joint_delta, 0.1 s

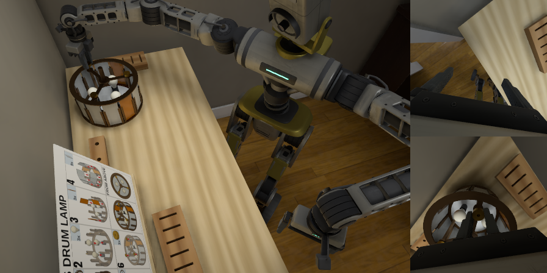R joints 65 89 -66 47 -90 89 -153, 276 -727 176, 0 0 -100, -94 -35 0, 25. L joints 123 51 -124 97 -71 81 -134, 460 280 242, 0 0 -100, 13 -99 0, 110. Torso joints 457. Base. Camera 785 169 969, -50 -30 -81, -56 83 4

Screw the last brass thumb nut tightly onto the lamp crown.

R491502494501515488499475 B500500500
